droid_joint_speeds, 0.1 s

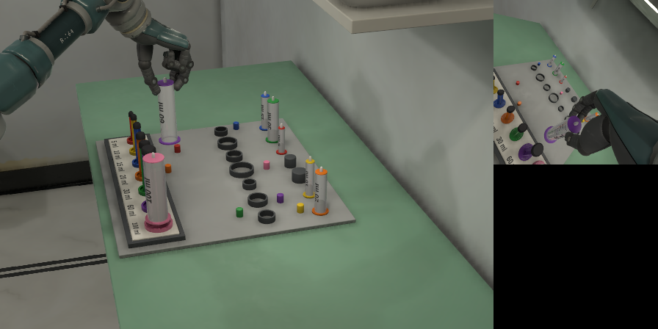R joints 86 63 -67 119 85 -73 20, 492 -145 263, 1 0 -100, 80 60 1, 23, tips 15 29 124, 24 68 125, 6 67 125, -10 43 56, -22 41 51. Torso joints 677. Camera 591 -1510 805, 3 89 -46, 100 -4 -2

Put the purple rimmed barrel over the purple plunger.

[0.01, 0.04, 0.03, 0.00, 0.05, -0.02, -0.03, 0.91, 0.000, 0.000, 0.000, 0.000, 0.000, 0.000, 0.000, 0.000, 0.000, 0.000, 0.000, 0.000, 0.000, 0.000, 0.000, 0.000]
